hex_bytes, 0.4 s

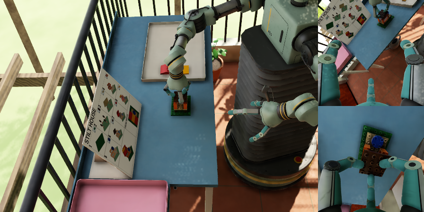R -17 1241 1118, 3 100 2, 95 -2 -32, 38, tips 0 -26 132, 25 15 132, -22 13 133. L 232 1053 821, -68 64 36, 49 2 87, 142, tips 0 82 147, 71 -41 147, -71 -41 147. Base. Camera 1332, -7 76 65, 100 9 0

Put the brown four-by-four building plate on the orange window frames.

80E7E68657CC81D7E2D59800800800800800800800800800800800800800800800000800800800800800800800800800800800800
